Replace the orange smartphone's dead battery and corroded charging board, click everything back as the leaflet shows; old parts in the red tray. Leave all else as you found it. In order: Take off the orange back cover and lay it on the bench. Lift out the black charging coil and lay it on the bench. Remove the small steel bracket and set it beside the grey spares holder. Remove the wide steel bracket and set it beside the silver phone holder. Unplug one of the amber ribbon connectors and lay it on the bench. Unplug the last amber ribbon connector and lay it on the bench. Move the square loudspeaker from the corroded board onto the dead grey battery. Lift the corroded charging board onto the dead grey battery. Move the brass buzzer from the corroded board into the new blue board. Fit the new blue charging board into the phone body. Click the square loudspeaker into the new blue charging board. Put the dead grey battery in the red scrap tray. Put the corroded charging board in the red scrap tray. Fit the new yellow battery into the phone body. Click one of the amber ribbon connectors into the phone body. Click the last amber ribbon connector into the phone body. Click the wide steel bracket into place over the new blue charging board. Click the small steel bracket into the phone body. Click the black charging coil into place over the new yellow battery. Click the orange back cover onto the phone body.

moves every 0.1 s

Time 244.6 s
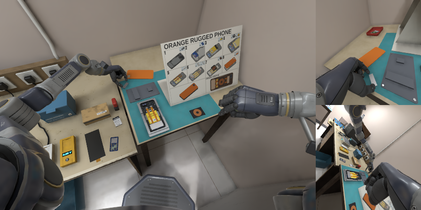C556 R552596306463589527412457521000t521544580i517548624m506543574r490540566l478539560e623586223 L454645384539591483459501409021t515478624i515428626m507456574r490460566l479460559e400587296 E506556

L506506496e502503500
L501505498
L500503499
L500502499
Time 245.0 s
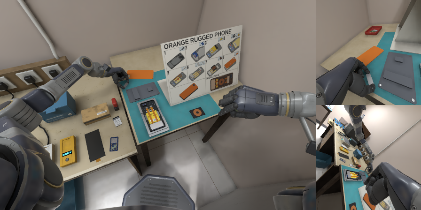C556 R552596306463589527412457521000t521544580i517548624m506543574r490540566l478539560e623586222 L455647383539591483459501409021t515478624i515428626m507456574r490460566l479460559e400588296 E506556

hold
hold
Lt500496500i500505500
Lt500490500
Lt500495500i500506500
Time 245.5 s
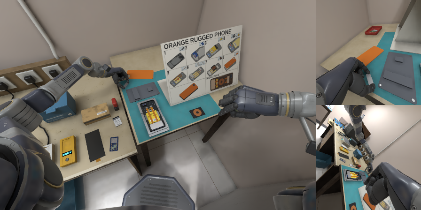C556 R552596306463589527412457521000t521544580i517548624m506543574r490540566l478539560e623586223 L455647383539591483459501409018t515476625i515429626m507456574r490460566l479460559e400589296 E506556

Lt500495500i500507500
Lt499495500i500504500
Lt499495499i500506499
L500502499t500490497i501509497m500500498r500499498l500500498
Lt500487496i501513496m500500497r500500497
Lm500500497l501500497
Lm500500497r500500497
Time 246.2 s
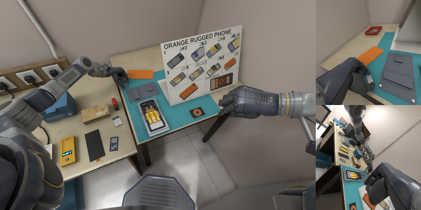C556 R552596306463589527412457521000t521544580i517548624m506543574r490540566l478539560e623586223 L455647384539591483459501409014t516474625i515432626m507456571r490460563l479460557e400589296 E506556

Li502512497m500500497r500500497l501499498
hold
Lm500500497r500500497l500500498
Lt501485496i502514496m500500497l500500498
Lt501483495i502516495m500500497r500500497l500500498
Lm500500497r499499498l500499498
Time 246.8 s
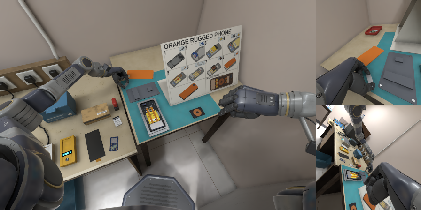C556 R552596306463589527412457521000t521544580i517548624m506543574r490540566l478539560e623586223 L455647384539591483459501409014t516474625i515432626m507456566r491460559l479460553e400589296 E506556

Li502517495m500500497l500499498
Lm500499498r500499499
hold
Lm500499499r500499499l500499499
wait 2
L500500499r500498499
L500499499
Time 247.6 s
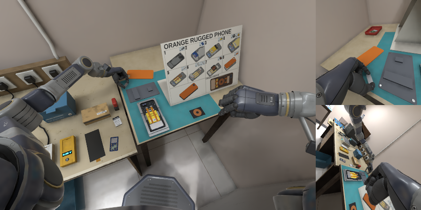C556 R552596306463589527412457521000t521544580i517548624m506543574r490540566l478539560e623586223 L455647384539591483459501409015t516474625i515432626m507455562r490458556l478458551e400589296 E506556

L500498499
L499496499t500487497i501512497
L499493498t500492498i501508498
L500490498m500500501r499500501l500501501
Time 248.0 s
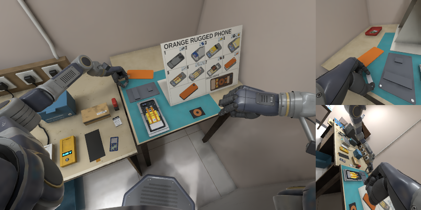C556 R552596306463589527412457521000t521544580i517548624m506543574r490540566l478539560e623586222 L455646383539591483459501409015t516474625i515432626m507455562r490457556l478458551e400588296 E506556

L504484495
L508478491500502500500m500500502r500501501
L512482485500508500500
L517490481500514500500t500490498i501509498e500496502
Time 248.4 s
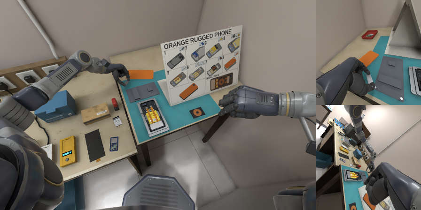C556 R552596306463589527412457521000t521544580i517548624m506543574r490540566l478539560e623586223 L459638378537591480452501412015t516474625i515432626m507455564r490458557l478459552e397585295 E506556

L523496476500517500500t500491498i501508498l501500500e502499503
L528499471500518500500e503502502
L530500468500518500500e504503502
L529499468500518500500e505503504
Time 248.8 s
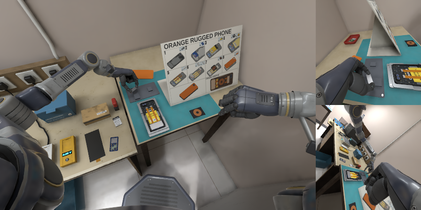C556 R552596306463589527412457521000t521544580i517548624m506543574r490540566l478539560e623586223 L471638366530591471430501428015t515474625i515432626m507455564r490458557l478459552e398585296 E506556

L529499468499519499500e507503505
L529500468499519499500e508502507
L529500469500518500500
L527500470500517500500
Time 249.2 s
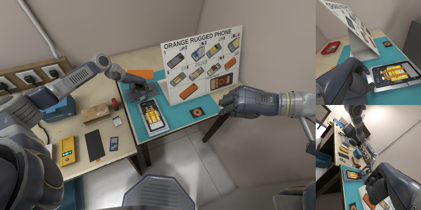C556 R552596306463589527412457521000t521544580i517548624m506543574r490540566l478539560e623586223 L484638352521591464413501451015t515474625i515432626m507455564r490458557l478459552e401586298 E506556

L522501475500515500500
L515503483500512500500
L510506489500507500500
L506509492
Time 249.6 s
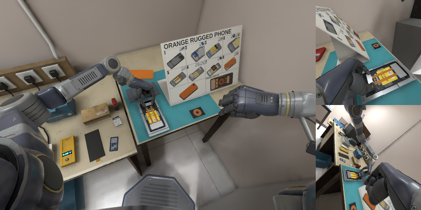C556 R552596306463589527412457521000t521544580i517548624m506543574r490540566l478539560e623586223 L490640345515591461407500464015t515474625i515432626m507455564r490458557l478459552e405588301 E506556

L503506495
L500502498
hold
hold
L499502499
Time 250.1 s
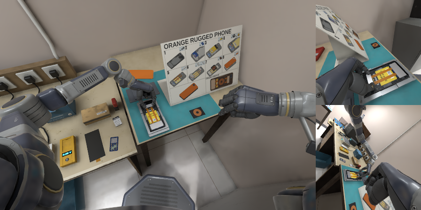C556 R552596306463589527412457521000t521544580i517548624m506543574r490540566l478539560e623586223 L490641344516591461407501464015t515474625i515432626m507455564r490458557l478459552e405589300 E506556

L498504499500499500500
L498506499
L499506499500500500500
L500506499500501500500e502500502
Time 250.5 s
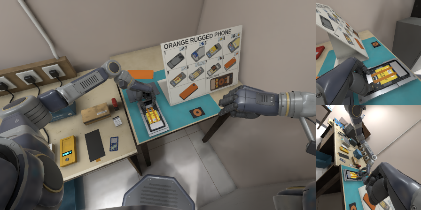C556 R552596306463589527412457521000t521544580i517548624m506543574r490540566l478539560e623586223 L490643345516591461407501463015t516474625i515432625m507455564r490458557l478459552e405590300 E506556

L500508499t500490498i501510498
L499510499500501500500t500488497i501511497m500500499
L499512498t499486497i501512497r500499499
L499512498500501501500t499484496i501514496
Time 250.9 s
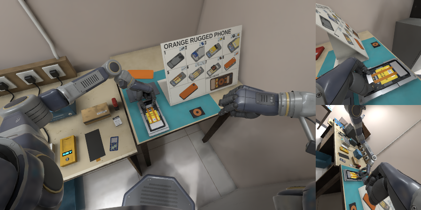C556 R553596306463589527412457521000t521544580i517548624m506543574r490540566l478539560e623586224 L490643346516591461407502464016t517475625i516433625m507455564r490457557l478459552e406590301 E506556

Lt499482495i501515496m500500499l500499499
L499508498500500501500i502516496
L499504497500499501500
L499501497
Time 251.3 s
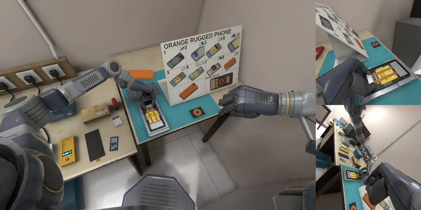C556 R552596306463589527412457521000t521544580i517548624m506543574r490540566l478539560e623586223 L490643345516591461407501464016t517475625i516433626m507455563r490457556l478458551e406590301 E506556

L499499497500499501500
L500498498
L500497498
Lt500487497i500512497
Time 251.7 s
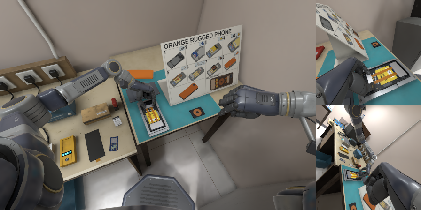C556 R552596306463589527412457521000t521544580i517548624m506543574r490540566l478539560e623586223 L490642344516591461407500463015t515474624i516432626m507455563r490457556l478458551e405589300 E506556

L499498499t500492498i500508498
Lm500500501l500501501
Lr499501501
hold
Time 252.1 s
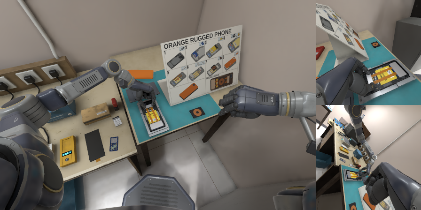C556 R552596306463589527412457521000t521544580i517548624m506543574r490540566l478539560e623586223 L490642344516591461407500463015t515474624i515432626m507455564r490457557l478459551e405589300 E506556

L500498499
hold
L500498499
hold
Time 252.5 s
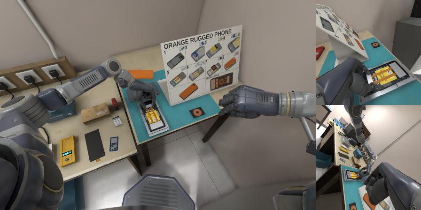C556 R552596306463589527412457521000t521544580i517548624m506543574r490540566l478539560e623586223 L490641344515591461407500463015t515474624i515432626m507455564r489458557l478459552e405589300 E506556

hold
hold
L499498499
L499497499
hold
